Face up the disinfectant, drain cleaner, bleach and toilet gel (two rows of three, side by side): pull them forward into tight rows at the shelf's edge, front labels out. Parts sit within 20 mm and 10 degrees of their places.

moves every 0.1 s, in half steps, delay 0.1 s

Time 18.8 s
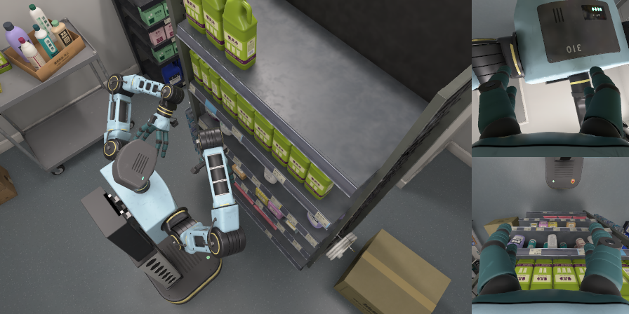C562 R475776383500600500435500576112t519434631i519566631m481566631r481434631e485753315 L408784416453550427574478437112t519566631i519434631m481434631r481566631e371782488

L525458530412490579500e505630524
Re498498502 L536460548411492584500e495632515
L549466568408492588500e482634504
L561478587406494591500e473628495
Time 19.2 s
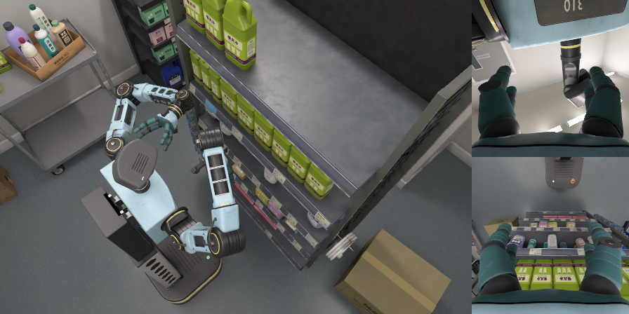C562 R475776383500600500435500576112t519434631i519566631m481566631r481434631e485753315 L412776421448489415585486450112t519566631i519434631m481434631r481566631e372801493

L572498603407496593500e460626486
L580522618407498593500e452618477
L584548628407500593500e442614467
L583578634407500593500e432602459
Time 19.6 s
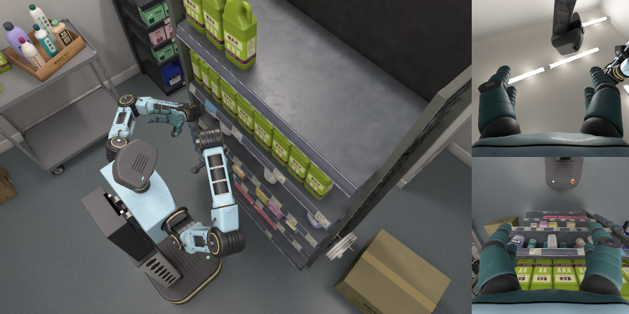C562 R475776383500600500435500576112t519434631i519566631m481566631r481434631e484753315 L424775438472428436589507454112t519566631i519434631m481434631r481566631e367821491

L577606635406502591500e425590454
L568634631406504589500e420576449
L556660621405504585500e419564445
L541682610406504581500e419548445
